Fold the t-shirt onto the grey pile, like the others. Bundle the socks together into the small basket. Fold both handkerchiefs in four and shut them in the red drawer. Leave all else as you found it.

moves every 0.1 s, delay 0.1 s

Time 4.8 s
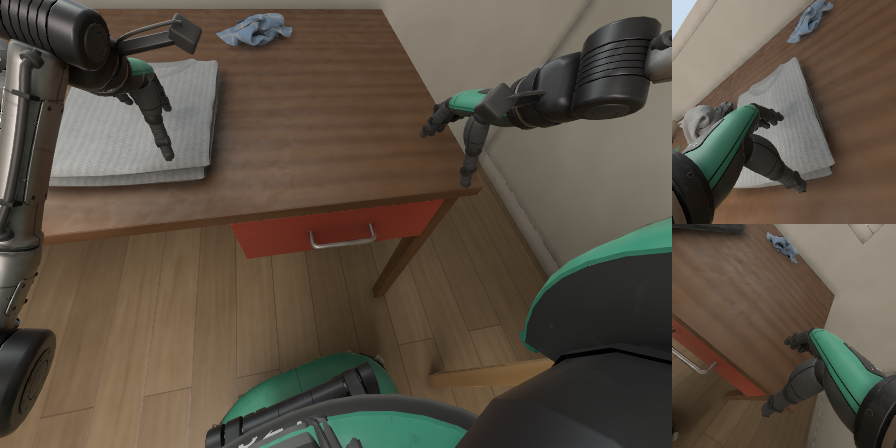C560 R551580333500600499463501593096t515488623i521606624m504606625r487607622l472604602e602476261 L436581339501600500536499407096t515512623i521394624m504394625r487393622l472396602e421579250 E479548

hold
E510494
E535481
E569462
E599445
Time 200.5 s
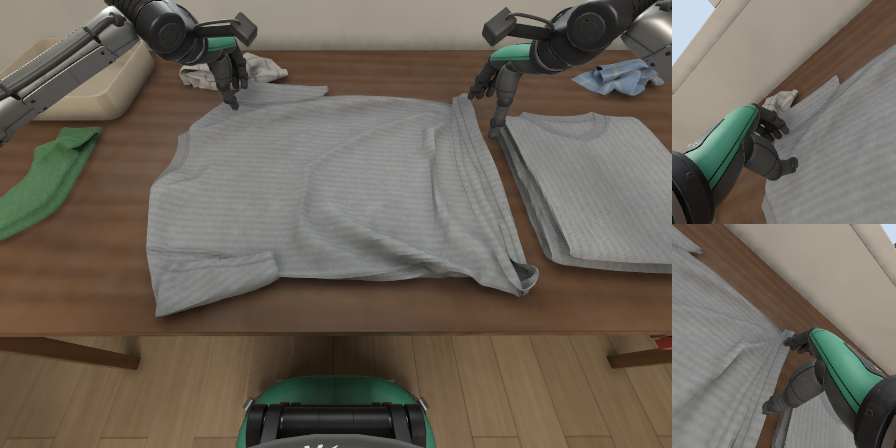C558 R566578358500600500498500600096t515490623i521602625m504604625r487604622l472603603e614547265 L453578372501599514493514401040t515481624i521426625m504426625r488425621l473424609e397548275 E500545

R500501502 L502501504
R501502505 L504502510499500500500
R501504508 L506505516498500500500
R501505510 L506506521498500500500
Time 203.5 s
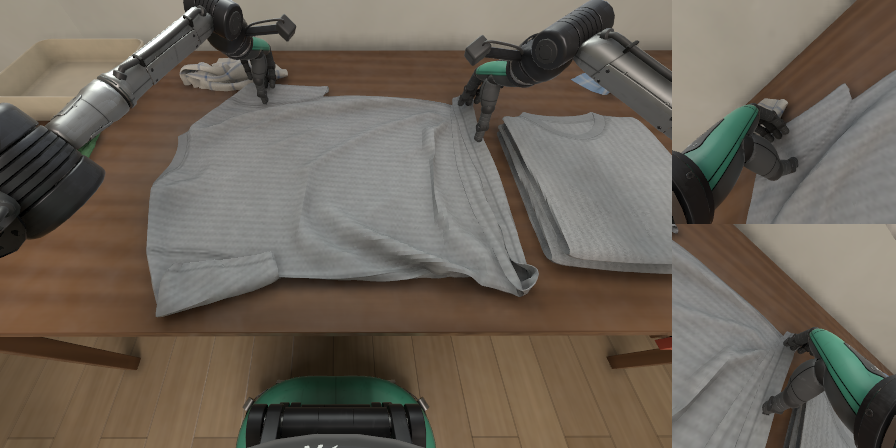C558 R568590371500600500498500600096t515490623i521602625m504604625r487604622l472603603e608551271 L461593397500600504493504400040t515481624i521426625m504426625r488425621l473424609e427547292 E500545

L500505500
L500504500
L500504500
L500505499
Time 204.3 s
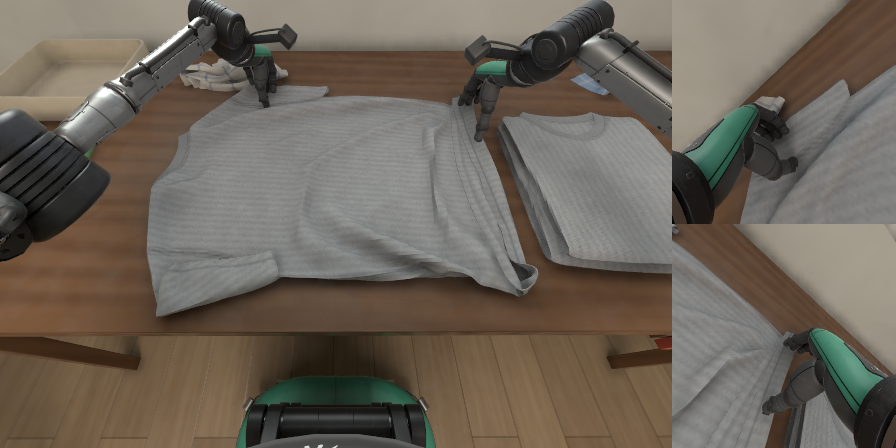C558 R568590371500600500498500600096t515490623i521602625m504604625r487604622l472603603e608551271 L461595397500600504493504400039t515480624i521426625m504426625r488425621l473424609e428548292 E500545

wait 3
Lt500500501
L500501500
hold
L500502500t500501500
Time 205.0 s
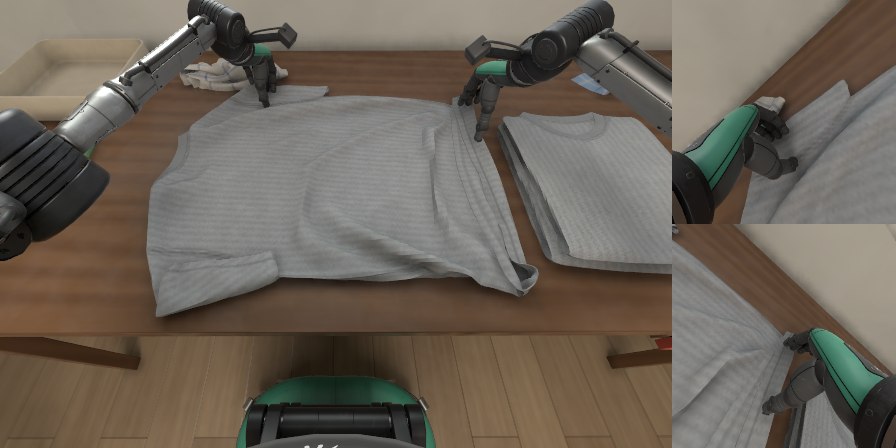C558 R568590371500600500498500600096t515490623i521602625m504604625r487604622l472603603e608551271 L461595397500600504493504400039t515480625i521426625m504426625r488425621l473424609e427548292 E500545

hold
L500503500
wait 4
Lt500496500i500504500m500503500r500504500l500504500
Lt500495500i500505500m500505500r500505500l500505500
Lt500495500i500505500l500505500
Lt500495500i500505500m500505500r500505500l500505500
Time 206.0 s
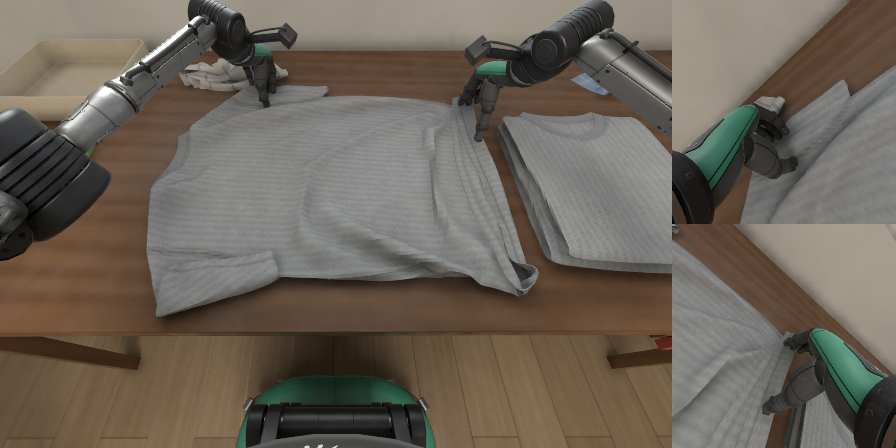C558 R568590371500600500498500600096t515490623i521602625m504604625r487604622l472603603e608551271 L461595397500600504493504400035t515479625i521429625m504429625r488428621l473427609e428548292 E500545

Lt500495500i500505500m500504500r500505500l500505500
Lt500494500i500505500m500505500r500505500l500505500
Lt500494500i500506500m500505500r500505500l500505500
Lt500494500i500506500m500505500r500505500l500505500
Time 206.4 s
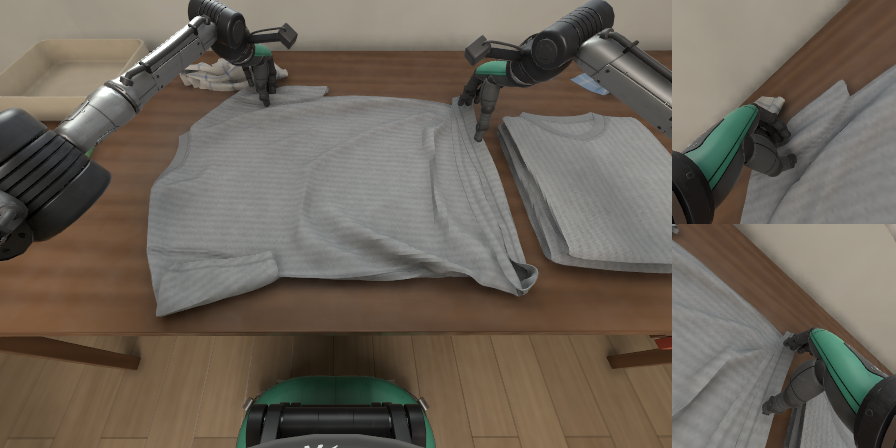C558 R568590371500600500498500600096t515490623i521602625m504604625r487604622l472603603e608551271 L461595397500600504493504400025t515474625i521434626m504434625r488434621l473433609e428548292 E500545

Lt500494500i500506500m500505500r500505500l500505500
Lt500493499i500506499m500505500r500505500l500505500
L499504500t500493499i500506499m500505500r500505500l500505500
Lt500494500i500506500m500505500r500505500l500505500
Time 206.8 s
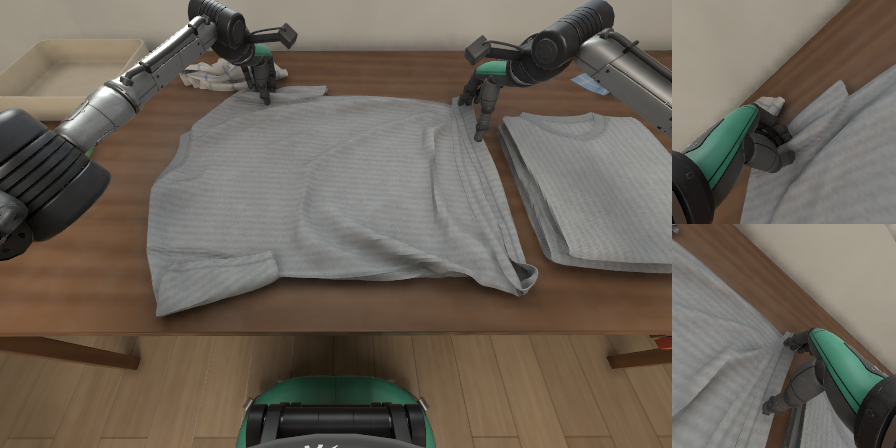C558 R568590371500600500498500600096t515490623i521602625m504604625r487604622l472603603e608551271 L461595397500600504493504400013t515469625i521441626m504440625r488440622l472439609e428548292 E500545

L500503500t500495500m500505500r500505500l500505500
Lt500494500i500506500m500505500r500505500l500505500
Lt500492499i499507499m500505500r500505500l500505500
Lt501497499i499508498m500506499r500505500l500505500
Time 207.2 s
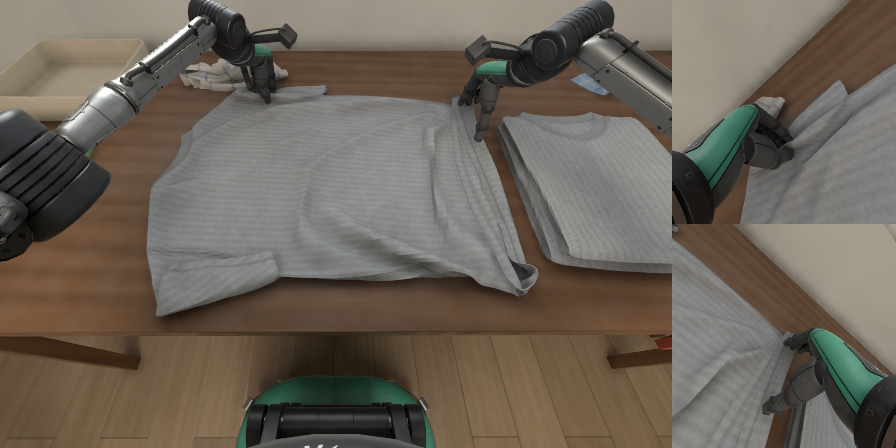C558 R568590371500600500498500600096t515490623i521602625m504604625r487604622l472603603e608551271 L461595397500600504493504400004t514465625i522445626m504445626r488446622l472446609e428548292 E500545

Lm500506499r500505500
L499503500i500504499m500507499
Lt502482495i499509497m500503498
Lt504466486i498517492m501506495
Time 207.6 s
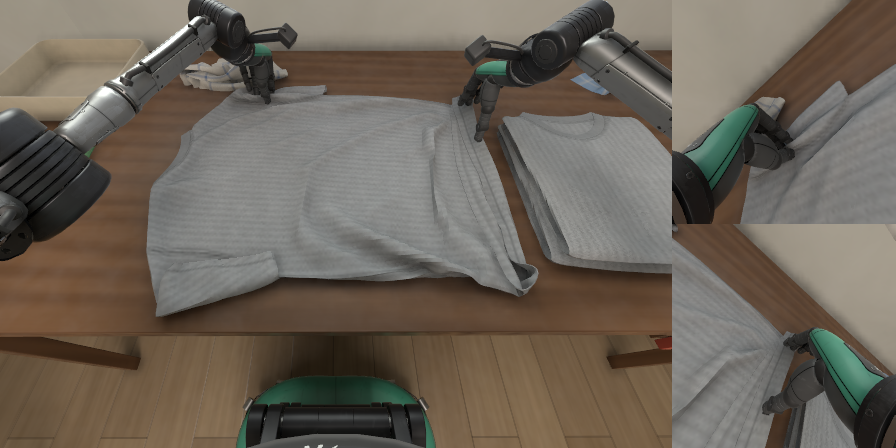C558 R568590371500600500498500600096t515490623i521602625m504604625r487604622l472603603e608551271 L461595397500600504493504400002t515466625i521449626m504449626r488452622l472450609e428548292 E500545

Lt506454475i497524488m501510493
L500504500t506454474i497525487
Lt506455474
Li496527487m502512494
